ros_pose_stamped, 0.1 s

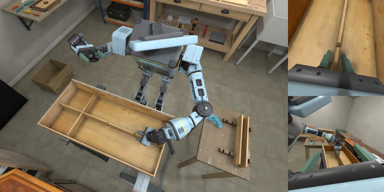R 353 -291 437, 36 93 -7, 85 -29 43, 110. L 601 91 91, 0 -63 -78, -100 1 -1, 34. Base. Camera 851 208 1093, -48 -17 -86, -37 93 2
right_pose: {position: {x: 0.3526, y: -0.2907, z: 0.4368}, orientation: {x: -0.496, y: -0.537, z: -0.634, w: 0.254}}
right_gripper: {position: 0.1100}
left_pose: {position: {x: 0.6006, y: 0.0910, z: 0.0906}, orientation: {x: 0.663, y: -0.671, z: 0.236, w: 0.232}}
left_gripper: {position: 0.0336}
base: {forward: 0.0000, left: 0.0000, turn_left: 0.000}

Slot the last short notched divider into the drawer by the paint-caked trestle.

right_pose: {position: {x: 0.3526, y: -0.2907, z: 0.4369}, orientation: {x: -0.496, y: -0.537, z: -0.634, w: 0.254}}
left_pose: {position: {x: 0.6006, y: 0.0910, z: 0.0946}, orientation: {x: 0.664, y: -0.671, z: 0.236, w: 0.232}}
base: {forward: 0.0000, left: -0.0002, turn_left: 0.000}
